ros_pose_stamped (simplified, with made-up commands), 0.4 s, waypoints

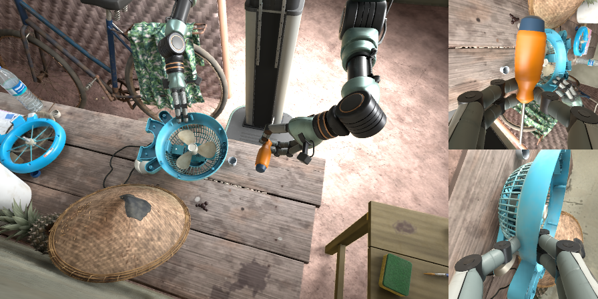R 389 -202 833, 72 30 -62, 50 40 77, 0, tips 0 -11 144, 12 4 146, -12 6 146. L 481 101 927, 0 -70 -71, 0 -71 70, 14, tips 0 19 145, 12 -12 146, -12 -12 146. Camera 856 131 1497, -49 -21 -85, -28 96 -7
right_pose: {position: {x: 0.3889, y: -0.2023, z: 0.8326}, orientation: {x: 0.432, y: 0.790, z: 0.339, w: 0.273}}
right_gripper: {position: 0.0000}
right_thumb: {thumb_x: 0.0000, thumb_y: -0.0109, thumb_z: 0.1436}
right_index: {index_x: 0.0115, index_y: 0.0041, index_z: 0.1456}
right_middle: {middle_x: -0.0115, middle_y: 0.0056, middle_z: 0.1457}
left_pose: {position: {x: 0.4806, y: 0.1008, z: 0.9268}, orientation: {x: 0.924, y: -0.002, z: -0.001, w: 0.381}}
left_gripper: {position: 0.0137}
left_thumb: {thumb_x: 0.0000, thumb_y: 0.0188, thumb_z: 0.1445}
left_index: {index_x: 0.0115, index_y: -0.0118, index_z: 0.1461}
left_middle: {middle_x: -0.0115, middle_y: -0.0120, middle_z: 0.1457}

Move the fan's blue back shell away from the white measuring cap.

right_pose: {position: {x: 0.3873, y: -0.2084, z: 0.8860}, orientation: {x: 0.441, y: 0.779, z: 0.344, w: 0.284}}
right_thumb: {thumb_x: 0.0000, thumb_y: 0.0174, thumb_z: 0.1260}
right_index: {index_x: 0.0115, index_y: -0.0206, index_z: 0.1317}
right_middle: {middle_x: -0.0115, middle_y: -0.0152, middle_z: 0.1337}
left_pose: {position: {x: 0.4801, y: 0.1012, z: 0.9271}, orientation: {x: 0.924, y: -0.002, z: 0.000, w: 0.381}}
left_gripper: {position: 0.0002}
left_thumb: {thumb_x: 0.0000, thumb_y: -0.0050, thumb_z: 0.1336}
left_index: {index_x: 0.0115, index_y: 0.0090, index_z: 0.1361}
left_middle: {middle_x: -0.0115, middle_y: 0.0066, middle_z: 0.1376}
